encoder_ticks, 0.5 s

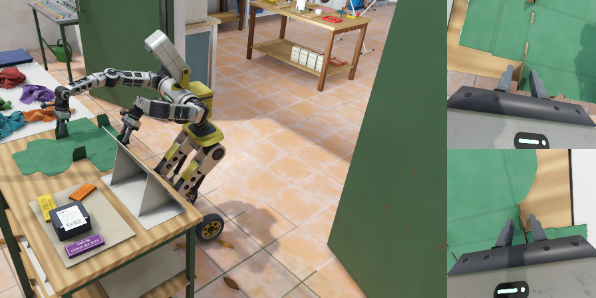R joints 103 10 -115 35 -68 75 16, 663 -165 50, 23 2 -97, 10 -99 0, 34. L joints 116 22 -107 126 -107 82 112, 403 54 49, 56 6 -83, 11 -99 -1, 34. Torso joints 258. Base. Camera 919 1727 1114, -47 -69 -55, -84 54 6
3224,2167,744,2448,1272,2905,2230,34,3372,2293,828,3485,836,2979,3326,34,258,0,0,2048

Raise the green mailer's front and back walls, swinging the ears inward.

3224,2167,744,2448,1272,2905,2230,34,3369,2302,837,3467,863,2972,3295,0,258,0,0,2048
